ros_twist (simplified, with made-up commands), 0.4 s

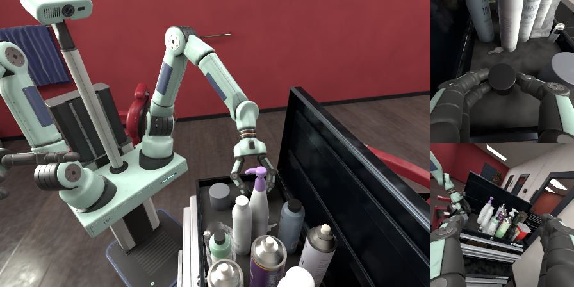R 396 -265 1387, 80 60 -7, 57 -71 41, 152, tips 0 -92 177, 15 90 178, -15 90 178. L 633 196 1096, 54 -50 -67, -68 -73 0, 46, tips 0 36 176, 15 -32 178, -15 -33 178. Camera 926 -263 1682, -58 57 -58, 73 68 -7

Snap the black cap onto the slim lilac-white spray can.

right_twist: {linear: {x: 0.000, y: 0.000, z: 0.000}, angular: {x: 0.00, y: 0.00, z: 0.00}}
right_gripper: {position: 0.152}
right_thumb: {thumb_x: 0.000, thumb_y: 0.000, thumb_z: 0.000}
right_index: {index_x: 0.000, index_y: 0.000, index_z: 0.000}
right_middle: {middle_x: 0.000, middle_y: 0.000, middle_z: 0.000}
left_twist: {linear: {x: 0.000, y: -0.002, z: 0.008}, angular: {x: 0.00, y: 0.00, z: 0.00}}
left_gripper: {position: 0.029}
left_thumb: {thumb_x: 0.000, thumb_y: 0.000, thumb_z: 0.000}
left_index: {index_x: 0.000, index_y: 0.000, index_z: 0.000}
left_middle: {middle_x: 0.000, middle_y: 0.003, middle_z: -0.001}
